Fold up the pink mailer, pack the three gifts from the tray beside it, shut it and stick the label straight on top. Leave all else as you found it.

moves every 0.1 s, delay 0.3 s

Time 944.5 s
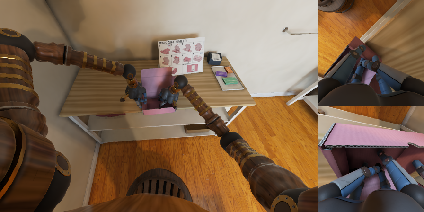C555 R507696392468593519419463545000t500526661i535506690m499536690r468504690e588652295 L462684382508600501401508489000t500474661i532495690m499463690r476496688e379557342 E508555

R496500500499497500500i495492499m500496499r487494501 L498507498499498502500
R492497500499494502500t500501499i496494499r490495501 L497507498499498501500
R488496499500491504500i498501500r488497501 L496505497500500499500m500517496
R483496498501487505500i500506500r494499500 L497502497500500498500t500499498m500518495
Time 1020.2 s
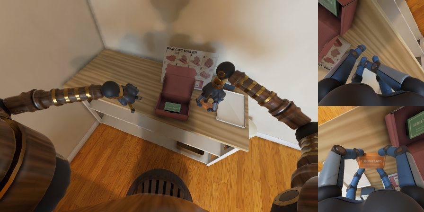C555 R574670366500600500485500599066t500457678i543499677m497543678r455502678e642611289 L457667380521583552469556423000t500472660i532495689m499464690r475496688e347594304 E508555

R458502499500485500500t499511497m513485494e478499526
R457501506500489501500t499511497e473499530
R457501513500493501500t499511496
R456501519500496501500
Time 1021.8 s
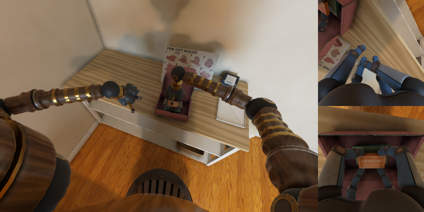C555 R525687379500600499451501587066t500457678i543499678m498543678r455502678e609614317 L457666380521583552469556423000t500472660i532495689m499464690r475496688e347593304 E508555

Rt500498500i502501500m501502500r498499500
Rt500498500i503502500m501502500r498498500
Rt500493500i507502500m502506500r494498500
Rt500489500i510502500m502510500r490497500
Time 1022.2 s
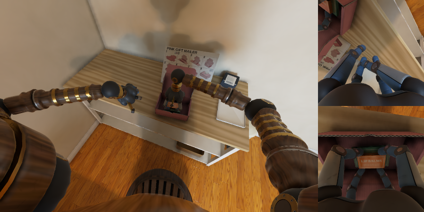C555 R525691379500600500451500587070t500455678i545497678m497545678r453503678e609616317 L457666380521583552469556423000t500472660i532495689m499464690r475496688e347593304 E508555

Rt500489501i508502501m502509501r489497501
Rt500496501i504501501m501505501r491497501
Rm501501501r494498501
Rt500502499i499500500m501499500r501500500
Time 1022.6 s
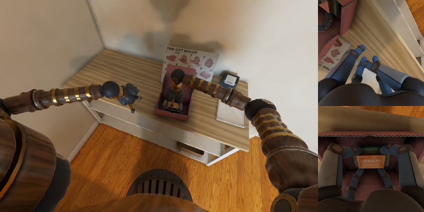C555 R525691379500600500451500587089t500445679i553499678m499554678r445501678e609616317 L457666380521583552469556423000t500472660i532495689m499464690r475496688e347593304 E508555

Rt500505499i494500499m500493499r509501499
Rt500508497i489500497m500488497r515501497
Rt500499500i502500500m500501500r503501500
Ri506500501r498500501
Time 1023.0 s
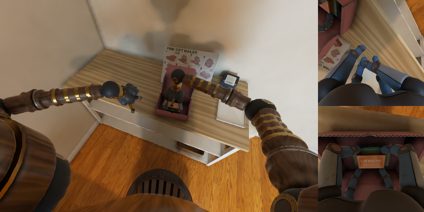C555 R525691379500600500451500587088t500446678i553500678m500554679r443499679e609616317 L457666380521583552469556423000t500472660i532495689m499464690r475496688e347593304 E508555

Ri508500502m500508502
Ri503500501m500504501r496500501
Rm500501500
Rr499500500
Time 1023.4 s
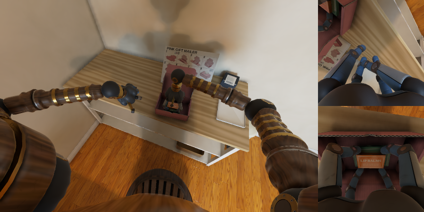C555 R525691379500600500451500587088t500446678i554500678m500554679r447500679e609616317 L457666380521583552469556423000t500472660i532495689m499464690r475496688e347593304 E508555

Ri501500501
R501500499i502500501
hold
R501501499
hold
Ri502501500
R501500499
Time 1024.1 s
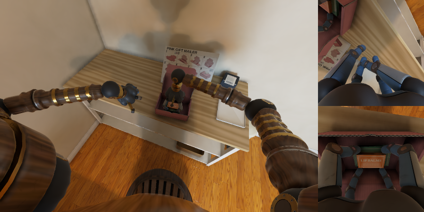C555 R525691379500600500451500587089t500445678i554500679m500554679r445500679e609616317 L457666380521583552469556423000t500472660i532495689m499464690r475496688e347593304 E508555

hold
Rt500497501i505500501m500503500r497500500
Rt500494500i509500501m500506500r494500500
Ri510500501
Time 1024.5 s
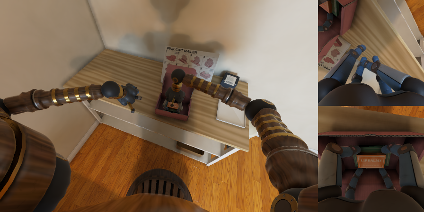C555 R525691379500600500451500587089t500445678i555500679m500554679r445500679e609616317 L457666380521583552469556423000t500472660i532495689m499464690r475496688e347593304 E508555

Ri509500500
Rt500499500
Ri504500500
hold
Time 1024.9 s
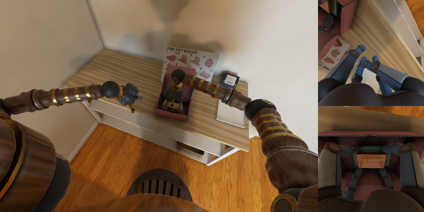C555 R525691379500600500451500587100t500440679i561500679m500560679r440500679e609616317 L457666380521583552469556423000t500472660i532495689m499464690r475496688e347593304 E508555

Ri501500501
Ri500500501
hold
Ri499500500
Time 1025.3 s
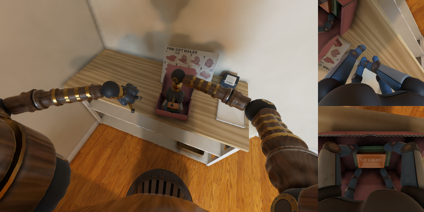C555 R525691379500600500451500587101t500439679i564500679m500560679r440500679e609616317 L457666380521583552469556423000t500472660i532495689m499464690r475496688e347593304 E508555

R501500499i498500500
R501491499 L505492507498499501500
R501475499i497500500 L513478522493498503500
R501465498 L520468532489498504500e531463554
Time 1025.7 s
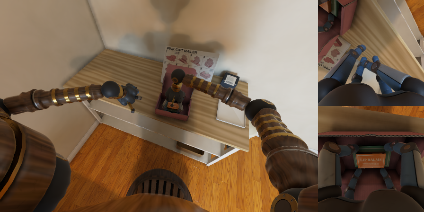C555 R525691379500600500451500587101t500439679i564500679m500560679r440500679e609616317 L457666380521583552469556423000t500472660i532495689m499464690r475496688e347593304 E508555

R502464494 L523465535488498504500e535460553
R502466485 L523465535489498504500e537465547
R501468476 L522464534489498504500e539470542
R500473468501501500500 L521465534489497504500e542472539
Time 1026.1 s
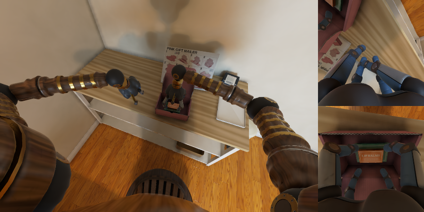C555 R525682379500600500451500587101t500439679i562500679m500560679r439500679e610612318 L462659388517588545469548418000t500472660i532495689m499464690r475496688e354585317 E508555

R499480463502503500500e513499492 L521465534489497504500
R499489463503505500500 L522466534489498504500
R498495467505508501500 L523467534490498504500
R496501471507511501500 L526473531491498503500
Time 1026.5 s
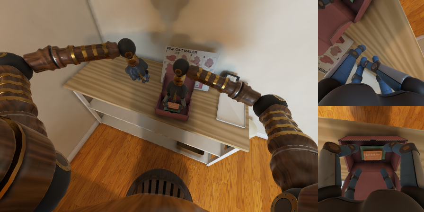C555 R525666368500600502452498588101t500439679i561500679m500560679r439500679e616608315 L472642405510596527470528409000t500472660i532495689m499464690r475496688e376566339 E508555

R495504475510513501500 L530477528494498503500
R495507477511514501500 L535484524496498502500
R494507477511514502500e502510492 L542491521498499501500e556495519
R494507477511513502500e503499498 L546496518e557497516
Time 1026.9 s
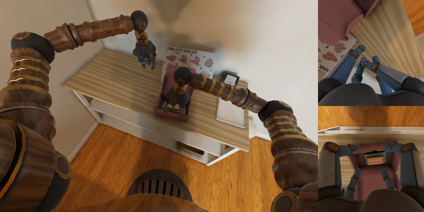C555 R523666355500599512465489593101t500439679i561500679m500560679r439500679e619615309 L482629419504599511472512405000t500472660i532495689m499464690r475496688e397560351 E508555

R495507477511513501500e499499501 L548498517e557500512
R494507477510514501500e494504502 L548500516e558503509
R493507477510514502500e491500506 L548500516e561504506
R493507477511514501500e489497511 L546502515e562504503
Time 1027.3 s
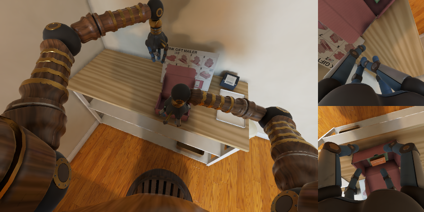C555 R521669347502596527483473595101t500439679i561500679m500560679r439500679e620617307 L498626428503600507473507404000t500472660i532495689m499464690r475496688e415558356 E508555

R493507478511514501500e483497514 L543504513
R493507478511514501500e479499515 L537509510
R493507478511514501500e475500516 L530515506
R494505483508510501500e479500512 L523521502
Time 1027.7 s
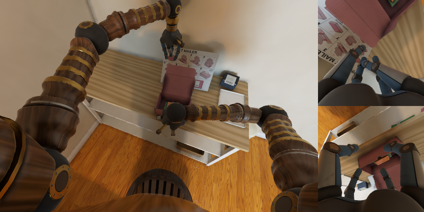C555 R518672337508590544506456589101t500439679i561500679m500560679r439500679e614617312 L522626436503600507473507404000t500472660i532495689m499464690r475496688e446559359 E508555

R497502491504505500500e491500506 L517525498
L514528495
L513528495
L511521495501500500500
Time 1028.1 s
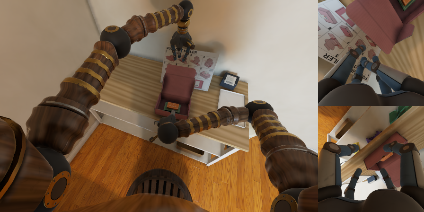C555 R516675329515583554522444580101t500439679i561500679m500560679r439500679e605618317 L535634438503600507473508404000t500472660i532495689m499464690r475496688e461564357 E508555

L504509497
R499499499
hold
hold
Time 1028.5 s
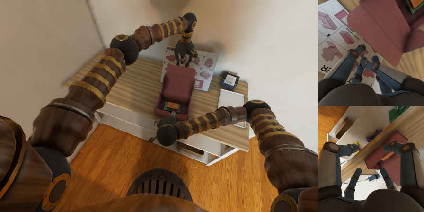C555 R516675329516583554522444580101t500439679i561500679m500560679r439500679e605618317 L540644436502600508473509404000t500472660i532495689m499464690r475496688e465569356 E508555

hold
L500499498
R499499499
R498499499 L500499498
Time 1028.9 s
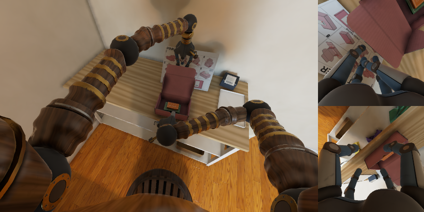C555 R516675329516583554522444580101t500439679i561500679m500560679r439500679e605618317 L540644437502600509473509404000t500472660i532495689m499464690r475496688e465569356 E508555

hold
hold
hold
Rt500505502i498500501m500499501r501500501
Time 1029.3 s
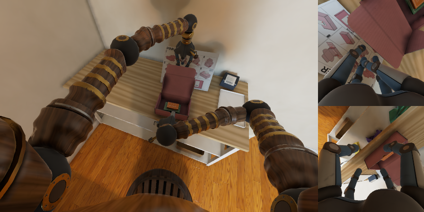C555 R516674329516583554522444580101t500439679i561500679m500560679r439500679e604618317 L541644437503600508473509404000t500472660i532495689m499464690r475496688e465569356 E508555

Rt500523504i493501505m500492504r507501505
Rt500550501i488503509m500482510r516502508
Rt500569488i477504508m499475510r523503509
Rt500565478i477504505m499478506r522503505
Rt500540480i484502502r514502502
Rm500491499
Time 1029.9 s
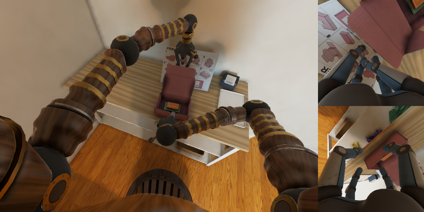C555 R516674329516583554522444580058t500474683i555502686m500552687r447501686e604618317 L541644437503600509473509404000t500472660i532495689m499464690r475496688e465569356 E508555

Rt500508493i494500500r506500500
Rt500502498
R500506506501500500500t500505496 L497495490
R500517517503500500500t500502498 L494490477
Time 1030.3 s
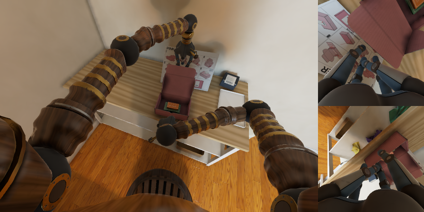C555 R516674329516583554522444580000t500525663i536505690m499535690r464504690e604618317 L541644437503600508473509404000t500472660i532495689m499464690r475496688e465569356 E508555

R500525525504500499500e504496500 L490486468e466492506
R499527526504499498500t500504496e502496502 L489485465e467491504
R500527526504499499500t500502498e501497501 L489486465r494501501e471493503
R501527527505500499500t500504496 L490488464r492501501e475495502
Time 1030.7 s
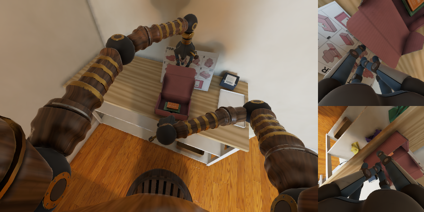C555 R516680334516581556522442578000t500526662i533505690m499535690r468504690e605617317 L539642430502600509473509404000t500472660i532495689m499464690r475496688e453567358 E508555

R501520521t500501499 L490489464e476497501
R500509509502499500500 L490490464r490501502e478495500
Rt500502499 L490493464r489502501
Rt500502499 L491497465r489502501
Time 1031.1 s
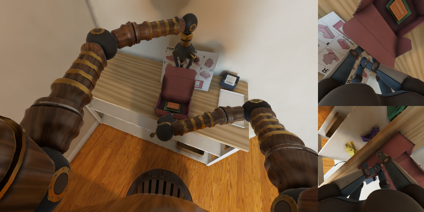C555 R516691347518577561521436574000t500526662i532505690m499535690r468504690e604617317 L535636415503599510473510404000t500472660i532495689m499464690r476496688e439563359 E508555

L491503467498500501500r490502500
Rt500503497m500498499 L491510468r491501500e487508499
Rt500504496 L491516469497500500500r491501501e488509499
Rt500503497 L492520471497500500500r488500501e490510499
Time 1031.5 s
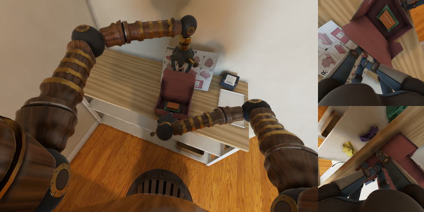C555 R516692348517576562520435574000t500526662i532505690m499535690r468504690e605617318 L531634401503600509473510404000t500472660i532495689m499464690r468497689e430562359 E508555

Rm500498500 L493524474497500501500r500500501
Rt500501499 L494526477497500501500r504500500
Rm500498500 L495529481r507501500
Rm500498499 L496532485498500500500r506501499
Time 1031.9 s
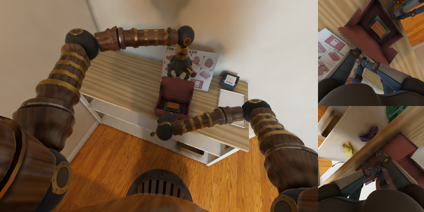C555 R516693348517576562520435574000t500527661i532505690m499535690r468504690e605617318 L528641389502600507473507404000t500472660i532495689m499464690r459497690e425564358 E508555

R497498490498500500500t500501499m500497499 L498533490497500500500r505501499e502519499
R492495473496500501500 L499534495
R490491462495500502500m500498500 L500533499498500501500r503501500
R490488462494500502500e494510497 L501532502
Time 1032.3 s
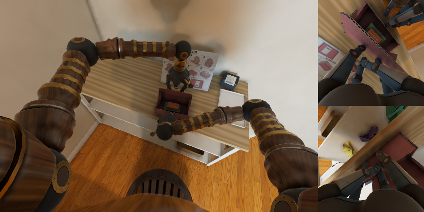C555 R516692348517576562520436574000t500526662i532505690m499535690r468504690e605617318 L525653381501600504473504404000t500472660i532495689m499464690r463496690e423573358 E508555

R492482470493500501500e495505499 L502529506r498502501
R494476479493500501500t500504497e498501500 L501526508r500502500
R497472491492501502500e503488506 L501518506r502501500
R501471505491501502500t500502498e508468515 L501508502500500499500r503499500
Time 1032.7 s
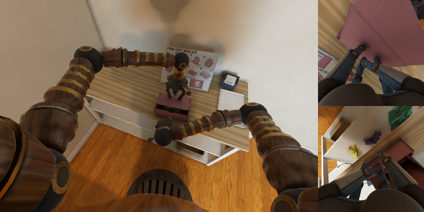C555 R513689335515581556522442578000t500526662i532505690m499535690r468504690e603621316 L525668381500600500473500404000t500472660i532495689m499464690r468496689e425580357 E508555

R505475518491500502500e515453518 L500502500i500498500r502499500
R507483527490500503500e521459510 Li501499501r500498500
R507490525491500503500
R504495513t500501499 Lr499497500
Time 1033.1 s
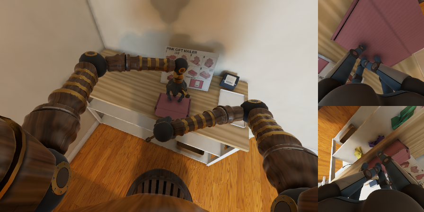C555 R512677331512589545523454585000t500527662i532505690m499535690r468504690e605611321 L526677383500600500473500404000t500472660i531495689m499464690r469499689e427585357 E508555

Rt500500499 Li503500500
Li503499500r499498500
R500500499t500501499
Rt500503498m500498499 Li501500500
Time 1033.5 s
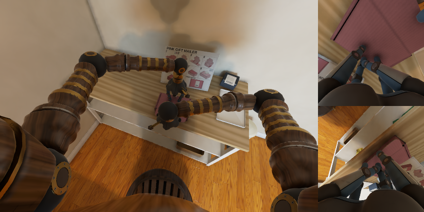C555 R513673339510593536525463590000t500526662i532505690m499535690r468504690e610605321 L526676383500600500473500404000t500472660i531495690m499464690r469497689e427585357 E508555

Rt500503498 Li501500500r498499501
R501500500t500501499
hold
R500500499t500501499 Lr497499501
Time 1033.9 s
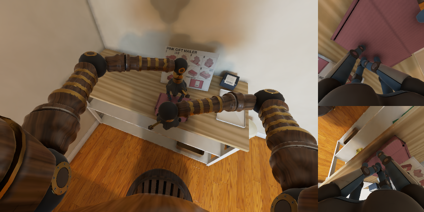C555 R514674339510593536525463589000t500526662i532505690m499534690r468504690e610605321 L526676383500600500473500404000t500472660i532495689m499464690r469496689e427585357 E508555

Rt500501499m500498500 Lr496499501
Lr499499500
R499501499 L499499501r502499499
R499507500 L501499505i499500500r497499500
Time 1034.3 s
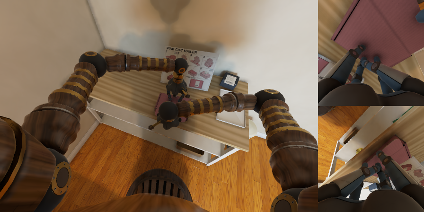C555 R514674339510593536525463589000t500526662i532505690m499534690r468504690e610605321 L526676383500600500473500404000t500472660i532495689m499464690r469496690e427585357 E508555

R499513500t500502499 L503499511r501501499
R500514500 L504499516r493501501
R500512500500501500500t500501499e499503499 L505500520e514498502
R500508500t500503497m500497500 L506500520
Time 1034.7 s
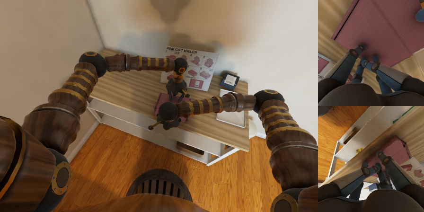C555 R514676339510593536525462589000t500526662i532505690m499535690r468504690e610607320 L527676385500600500473500404000t500472660i532496689m499464690r475495688e428585357 E508555

R500505499501500499500t500503497m500496499 L505500518i501500500
R500507498503500499500t500502498m500495499 L503501513
R499511498504500499500 L502501508
R499516498505500499500m500494499 L501501504
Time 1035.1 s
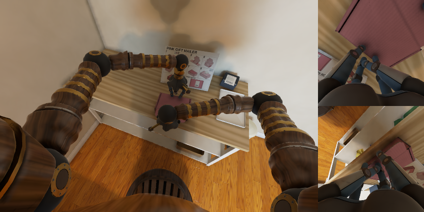C555 R514681339510593536525462589000t500526662i532505690m499535690r468504690e609608320 L529677394500600500473500404000t500472660i531495689m499464690r476496688e434585357 E508555

R500521498505500499500t500501499m500493498 L501502502i500499500
R500525498505499498500m500491498e494508499 L500502502
R499527499505499498500e492508500 L500502502i500499500
R500526500505500499500m500491498e493510498 L500503501
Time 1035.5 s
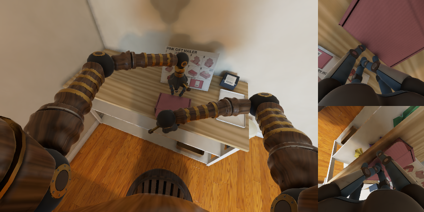C555 R514685339512590542525456587000t500526662i532505690m499536691r468504690e608610320 L530677397500600500473500404000t500472660i532495689m499464690r476496688e435585357 E508555

R500524500504500499500t500501499e495510497 L499504501
R500516501t500501499e497506498 L499504501i501496500
Rm500495498
R501500500t500501498m500496498 Li501496501
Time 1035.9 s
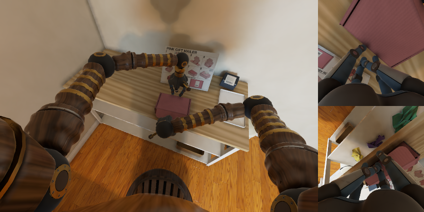C555 R514695340514585550523448582000t500526662i532505690m499533690r468504690e604614320 L530678398501600500473500404000t500472660i530497689m499464690r476496688e436586358 E508555

Li501496501r491501501
Rm500498499 Li503496501r490501501
Rt500502498 Lr489501501
R500495501499501501500 Li507495501r488501501
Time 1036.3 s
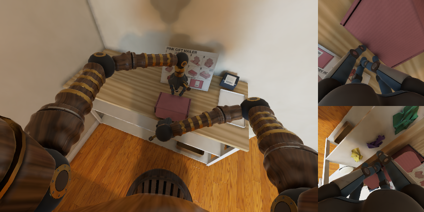C555 R514699340514585551522447582000t500525663i532505690m499530689r468504690e603616319 L531678399502600500473500404000t500472660i530496689m499464690r476496688e436586357 E508555

R500485502496501501500m500499500 Li504495501r488501501
R501478504494500501500t500501499m499500500e510487502 Li503497500r488502500
R502475506494500502500m500501500e511483503 Li499502500r489502501
R502476508494500502500m501500500 Li498503499r487504502
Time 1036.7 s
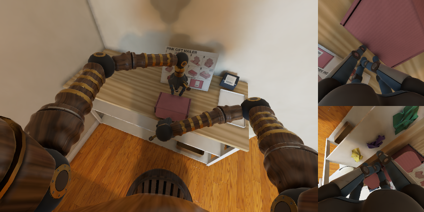C555 R514697339514585550523448582000t500525662i532505690m499529688r468504690e604615319 L530678399501600500473500404000t500472660i532493690m499464690r474496689e436586358 E508555

R503477511494500502500t500501499m501501500 Lr484505504
R503479513495500501500t500501498m501502500 Li500503500r491506503
R504482516496500501500t500500499 Lr484506504
R504486517t500501498m500504501 Li500504500r492507503
